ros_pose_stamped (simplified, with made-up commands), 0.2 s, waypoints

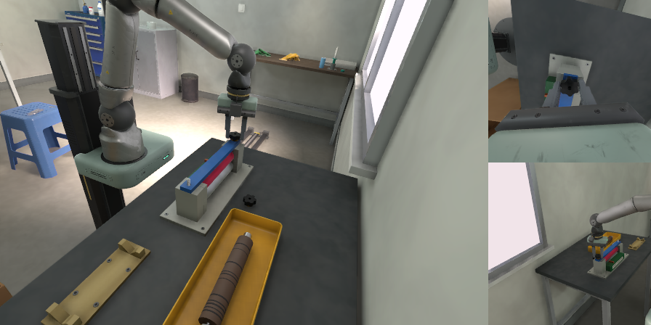R 479 36 928, 0 0 -100, 96 27 0, 35. Camera 738 -616 1270, -27 80 -53, 92 37 10
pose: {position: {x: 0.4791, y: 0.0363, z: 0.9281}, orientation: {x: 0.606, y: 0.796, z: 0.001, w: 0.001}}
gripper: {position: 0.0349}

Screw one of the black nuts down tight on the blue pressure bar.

pose: {position: {x: 0.4785, y: 0.0366, z: 0.9291}, orientation: {x: 0.777, y: 0.629, z: 0.000, w: 0.001}}
gripper: {position: 0.0003}
